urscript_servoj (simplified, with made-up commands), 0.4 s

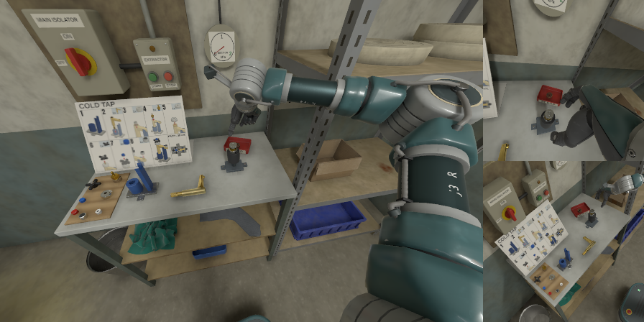R joints 117 48 -103 105 -111 79 -75, 611 -163 238, 22 26 -94, 76 -65 0, 60, tips 15 9 125, 24 84 126, 6 84 126, -10 40 66, -21 39 59. Torso joints 615. Camera 133 -30 524, 71 -23 -67, -31 -95 0
servoj([2.0357, 0.8399, -1.8029, 1.8324, -1.9352, 1.3852, -1.3033])
rq_move(96)
set_thumb([0.015, 0.009, 0.125])
set_index([0.024, 0.084, 0.126])
set_middle([0.006, 0.084, 0.126])
set_ring([-0.010, 0.040, 0.066])
set_little([-0.021, 0.039, 0.059])
set_torso([0.615])

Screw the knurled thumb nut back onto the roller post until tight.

halt
